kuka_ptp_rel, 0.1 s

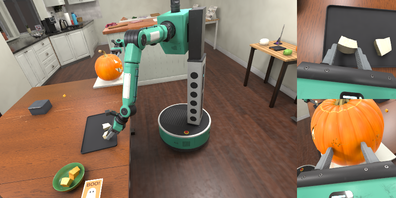R joints 60 9 -53 55 109 -71 -74, 704 83 973, -16 89 -42, 98 17 -1, 70. L joints 8 102 -97 75 -92 -36 37, 189 904 818, 60 35 -72, 49 -87 -2, 47. Torso joints 672. Base. Camera -406 1409 1489, 42 -73 -54, -89 -43 -12

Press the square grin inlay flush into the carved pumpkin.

R: GRIP(70.0)
L: PTP_REL {A1 1.36, A2 2.34, A3 1.86, A4 3.80, A5 3.83, A6 3.37, A7 -5.09}
L: GRIP(44.6)
